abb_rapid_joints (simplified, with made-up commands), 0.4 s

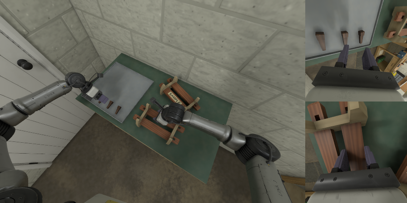R joints 55 23 -83 107 -126 67 7, 434 35 68, 12 41 -91, 96 -27 1, 43. L joints 36 68 -51 99 -79 71 -3, 443 374 100, -4 -51 -86, -35 -80 49, 38. Torso joints 624. Base. Head 15 64. Camera 220 16 702, 42 11 -90, 25 -97 0
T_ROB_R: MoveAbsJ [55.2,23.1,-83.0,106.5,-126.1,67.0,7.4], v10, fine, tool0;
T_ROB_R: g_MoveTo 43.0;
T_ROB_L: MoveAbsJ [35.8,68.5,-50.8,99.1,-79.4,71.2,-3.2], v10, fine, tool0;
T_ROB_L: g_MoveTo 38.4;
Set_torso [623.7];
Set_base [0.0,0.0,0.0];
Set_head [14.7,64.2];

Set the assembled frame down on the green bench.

T_ROB_R: MoveAbsJ [55.4,23.1,-82.9,106.5,-125.7,67.2,7.3], v10, fine, tool0;
T_ROB_R: g_MoveTo 33.1;
T_ROB_L: MoveAbsJ [37.0,70.8,-52.7,94.7,-94.0,70.1,-7.5], v300, fine, tool0;
Set_base [-0.1,0.0,0.0];
Set_head [14.5,64.1];
